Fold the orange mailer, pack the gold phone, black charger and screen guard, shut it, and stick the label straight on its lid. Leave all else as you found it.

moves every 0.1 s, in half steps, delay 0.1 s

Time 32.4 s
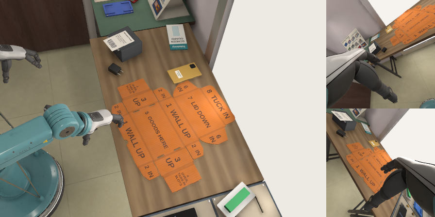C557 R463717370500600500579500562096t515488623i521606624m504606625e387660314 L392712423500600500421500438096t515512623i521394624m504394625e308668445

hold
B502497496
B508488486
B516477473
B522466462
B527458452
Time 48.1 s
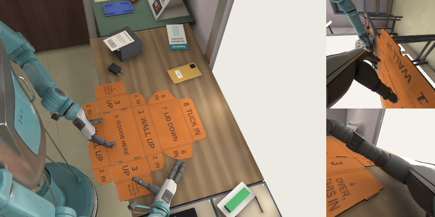C557 R513777351486582555565466567096t622502532i527644597m504653602e441722299 L461758391571567524462506592096t515512623i521394624m504393625e376723460

hold
hold
hold
R496500499 L499520502500502500500
R492500497500502500500 L499538504
L499534502
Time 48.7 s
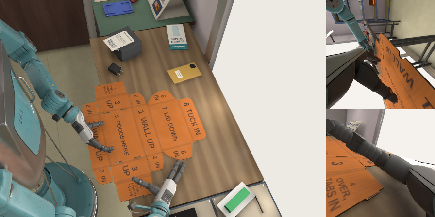C557 R513777351486582555565466567096t622502532i527644597m504653602e441722299 L460760388574564521469504595096t515512623i521394624m504393625e377723460

L500520500
L500512500
L500510500
L500512500
R500502506 L502512501
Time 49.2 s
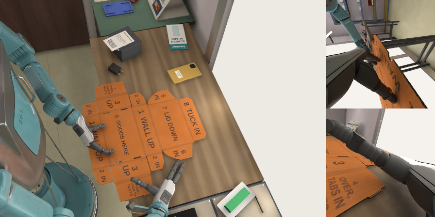C557 R512777351486582555566466567096t622502532i527644597m504653602e439723298 L460765389574564521469504595096t514513623i521394624m504393625e376723458

R505502529 L502508501t502499500
R509502556
R511502569 L499502502
R510502566 L499500502t502499501
R508502540 L502490501
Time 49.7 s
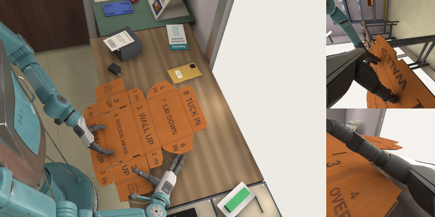C557 R514777361486582555566466567096t622502532i527644597m504653602e442722304 L460767389574564521469504595096t514513622i521394624m504393625e375724458

L504480501499500502500t503499501
Ri500501499 L509474503498500506500
Ri501503495 L521474507497500509500t500499500
Ri501504495 L535482514495500515500t499500500
Ri501504495 L547490518494500519500
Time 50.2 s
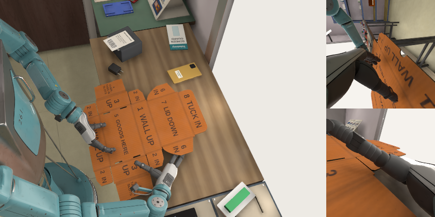C557 R515778366486582555566466567096t622502532i527645596m504653602e443722307 L462762389571567521469504595096t517512623i521394624m504393625e380722461

Ri501504494 L551492519492500523500
Ri501504494 L549494518492500523500
Ri500502497 L535504514494500517500
Ri500498502 L521514507496500511500
Ri499496505 L509520503497500508500
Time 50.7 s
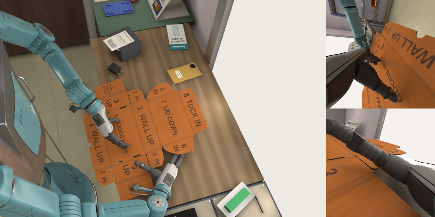C557 R515778366486582555566466567096t622502532i528650588m504653602e443722307 L474761394558580516468504595096t516512623i521394624m504393625e396715465

Ri499494508 L504524501498500506500
Ri498490511 L502526501
R498496506i499491510 L499528502499500502500
R493488527503498505500i500492508 L499526504
R486478548507496511500i503500500 Li502500500
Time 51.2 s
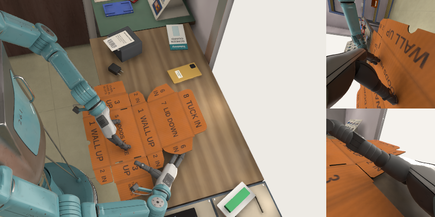C557 R514777366486582555566466567096t622502532i525638602m504653602e443722307 L475765394555582515467504594096t512514622i519394624m504393625e398715464

R483462551508492520500i506507493 Lt506497502
R481446538511486525500i508510489 Lt507496502i504499500
R476436515511482529500i510509489 Lt507493503
R472438495511480531500i511507489 Lt508491504
R469442486510480533500i509506490 Lt509489504i506501501
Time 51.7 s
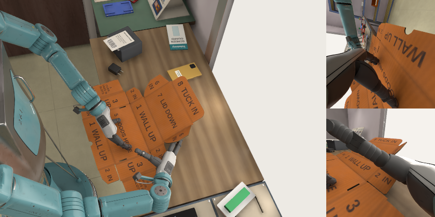C557 R510768375470574560567472569096t622502532i526643598m504653602e445721309 L475766394555582516467504594096t511518620i517393623m504393625e397716464

R466446482508480532500i505503495 Lt510488505
R463454479506480532500i499498503 Lt511487505i507502501
R463460479504480533500i494495508 Lt511486505i507502501
R466466480503480535500i490494509 Lt511485505i508503502
R468472481501480534500i490492509 L496518501499502504500t511485505i508504502
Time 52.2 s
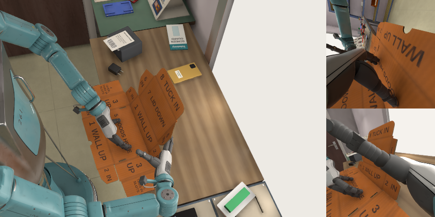C557 R499753370437554556561488579096t622502532i529648591m504653602e449718305 L475766394555582516467504594096t513517621i519392623m504393625e397715464

R470478482499478534500i494490511 Lt511484505i507505502
R472480482498480533500i501491510 Lt511484505i506506502
R473484485495482534500i509492508 Lt511483505
R475490487493486534500i510497503 L496522501500502500500t511482505i504507503
R471492492492496535500i511502497 L494524498504502489500t511482505i504508503
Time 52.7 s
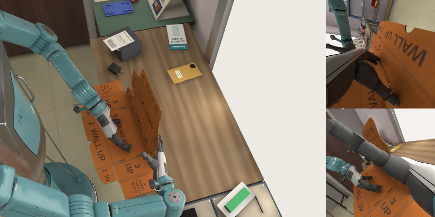C557 R490745364415531544548506588096t622502532i522639602m504653602e454715305 L475765394554583515467504594096t514516622i523391623m504393625e398715465

R465492497493504534500i511505493 L494524500508500477500t511481505i504509503
R461494498491506527500i507506491 L492526499509500472500i503510503
R460498495492504516500i500507491 L494526500510500470500t512481505
R460506493494500506500i490505494 L493528502510500470500t512482504i502510503
R463516492492498497500i491500502m498496505 L494528504509500472500t513483504
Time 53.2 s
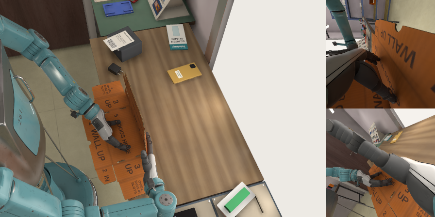C557 R481742363411511544545524586096t622502532i535646592m505655599e446720302 L475765393570568520469505595096t514512623i523392623m504393625e388720461

R463526492492496485500i495496506m496496506 L497526503506500483500i503511504
R463534492492494472500m494496506 Lt515486503
R469530492492492472500i500497504m493494507 Li503511503
R478524495492494479500m493494506 Lt516487503
R484520497493496483500i500499501m494500500 L500522506i503510503
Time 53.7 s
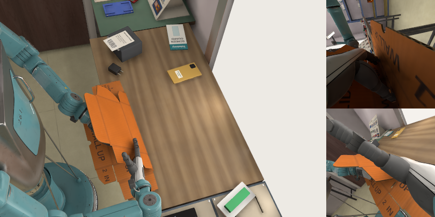C557 R471748360413528540547522586096t622502532i527644596m504654602e436724296 L474765393580556522470505595096t512509624i521394624m504393625e380724456

R487518496494496487500m496502497 Lt517488502
R504504499498498506500m497502497 Lt518489502i504510503
R525490506504502527500m497502497 Lt518490502
R539482511507504536500m497499500 Lt519490502i504511503
R539480511508504534500m499497503 Lt519491502
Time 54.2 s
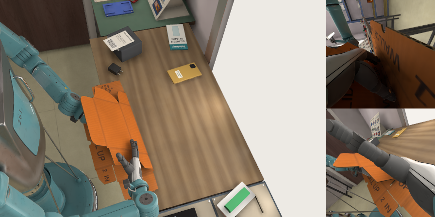C557 R471750360413530540547521586096t622502532i527643597m503658596e436724296 L474765393580556522470505595096t513509624i521394624m504393625e381724456

R543486510506504525500m500494507 Li504511503
R547498511503504516500m501490512 Lt520491502i504512503
R547514509499504504500m502492510 Lt520492502i504512503
R547526503494504494500m502493508 Li504513503
R546526482489504488500m501496504 Lt520493501i503513503
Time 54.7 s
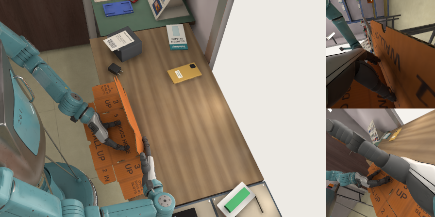C557 R482747363411511544545525586096t622502532i527643597m505651605e448719304 L475765393580556521471505595096t514510624i521396625m504393625e381724456

R541518459484502486500m499501499 Li503513503
R531508437480502485500m498507492 Li503513503
R524500422478502484500m496510488 Lt520494501
R520498414476502484500m498507492
R518498420478502484500m500501499 Lt520494501
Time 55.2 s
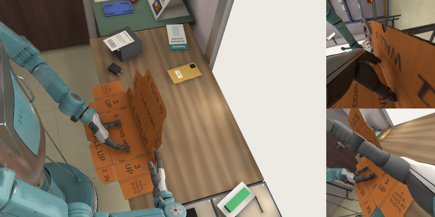C557 R491751351414529543551531580096t622502532i527644597m504654601e454714298 L475765393580556521471505596096t514511623i521399625m504393625e381724456

R512498451486500491500m502497504
R506500483 Lt521494501
R503500499500500500500
hold
Lt521495501
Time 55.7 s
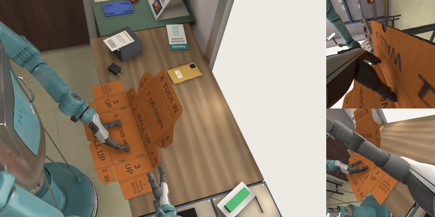C557 R494751339417539540554536576096t622502532i527643597m504654601e452713290 L475765393580556521471505596096t515511623i521400626m504393625e381724456

hold
Li504511502
R503502503 Lt519496501
hold
R503502503
hold
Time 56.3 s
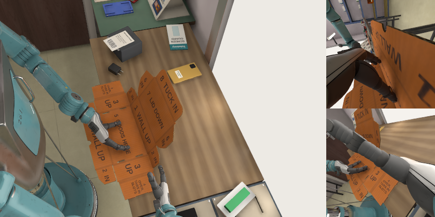C557 R494751340417539540554535576096t622502532i527643597m505654602e453712290 L475765393580556521471505596096t515511623i521400626m504393625e381724456

Lt518497500i504511502
hold
R508500509500500506500 Lt519497500
R522500522499498516500
R524498529498500527500 Lt520496500
R513494530496504532500 Li503511502
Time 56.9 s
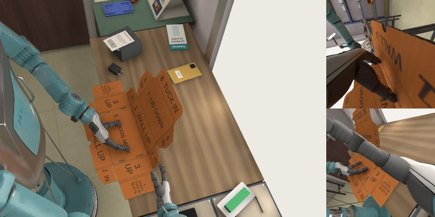C557 R496751341415535540552538577096t622502532i527643597m505654602e457710294 L475765393580556521471506596096t515512623i521401626m504393625e381724456

R502496526495510534500 Lt521496500
R500496525497512535500 Lt522497500
R502496526497514535500
R504498525498514533500
R497496516498510527500 Lt520497500
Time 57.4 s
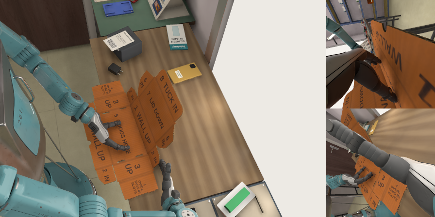C557 R497748349412509546543555571096t622502532i527643597m505654602e464705303 L475765393580556521471505596096t515512623i521401626m504393625e381724456

R487490502499504515500
R473492487503500499500
R462494481506494483500
R457498484508490471500
R457500490511488468500i500499502
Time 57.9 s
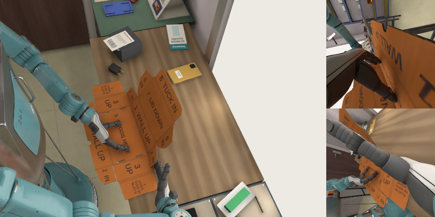C557 R492746349413502549541557571096t622502532i527644596m505654602e456712298 L475765393580556521471505596096t515512623i521401626m504393625e381724456

R457502496511486468500i500498503 Lt520498500
R458506501510486470500i501496504
R460512506508488469500i502499501
R462516513508488469500i502501498
R467516518508488471500i502501498 Lt519498500
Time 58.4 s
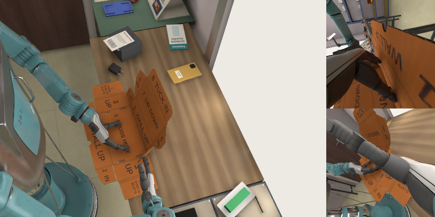C557 R480748347412525540547538580096t622502532i527643598m505654602e443719292 L475765393580556521471505596096t515512623i521401626m504393625e381724456

R471518524506490475500i501501498
R475516530504494480500i500499500
R482510536503500491500i498498502
R487508540i498498503
R493508542499504502500i499500502m500499501
